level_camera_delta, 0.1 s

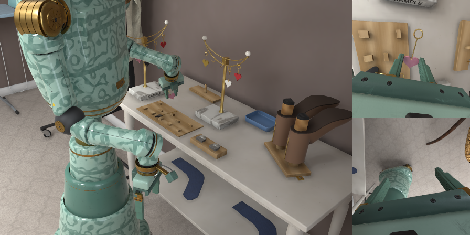R -69 782 872, 0 100 0, -33 0 -94, 110. L -8 800 1660, 1 92 38, 90 -17 40, 36. Base. Camera 881, 1 49 87, 100 -2 0

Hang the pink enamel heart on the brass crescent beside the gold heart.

R500500500 L522483490521516497490 B500500500
